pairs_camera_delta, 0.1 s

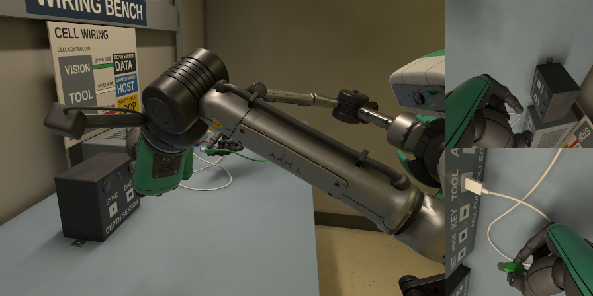R -32 3 923, -59 44 -68, -1 84 55, 1, tips 15 36 124, 16 58 125, 7 45 63, -10 43 56, -22 42 51. L -130 8 486, -46 -22 86, -5 -96 -28, 15, tips 15 -25 124, 15 -69 126, 7 -43 74, -10 -40 66, -22 -39 60. Base. Camera 370, 0 -95 -30

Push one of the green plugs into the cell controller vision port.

R: position x=-46 y=+19 z=-1 rotation rx=-11.5 ry=+11.1 rz=+4.6 grip=-1 thumb thumb_x=+2 thumb_y=+15 thumb_z=-5 index index_x=+2 index_y=-14 index_z=-5 middle middle_x=+0 middle_y=+0 middle_z=+0 ring ring_x=+0 ring_y=+0 ring_z=+0 little little_x=+0 little_y=+0 little_z=+0 | L: position x=+0 y=+0 z=+0 rotation rx=+0.0 ry=-0.1 rz=+0.0 grip=+1 thumb thumb_x=+0 thumb_y=+0 thumb_z=+0 index index_x=+0 index_y=-1 index_z=+0 middle middle_x=+0 middle_y=+0 middle_z=+0 ring ring_x=+0 ring_y=+0 ring_z=-1 little little_x=+0 little_y=+0 little_z=+0 | base forward=+0 left=+0 turn_left=+0.0
